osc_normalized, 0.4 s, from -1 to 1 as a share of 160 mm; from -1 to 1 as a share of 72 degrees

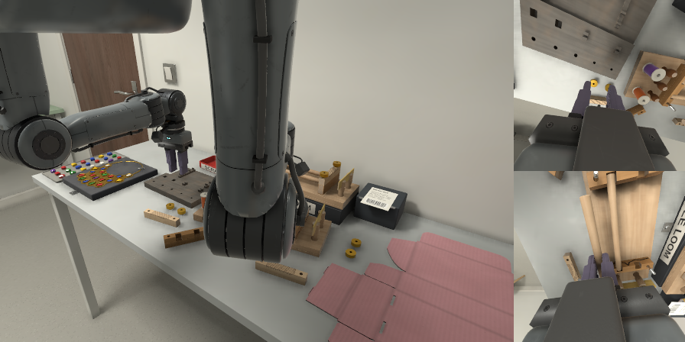R 363 -48 108, 0 0 -100, 98 19 0, 13. L 362 292 124, 0 0 -100, 19 -98 0, 32. Base. Camera -167 -400 503, 73 53 -42, 59 -81 1

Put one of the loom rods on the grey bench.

[-0.231, -0.109, -0.335, 0.000, 0.000, 0.000, 1.00, 0.000, 0.000, 0.000, 0.000, 0.000, 0.000, 0.33, 0.000, 0.000, 0.000]
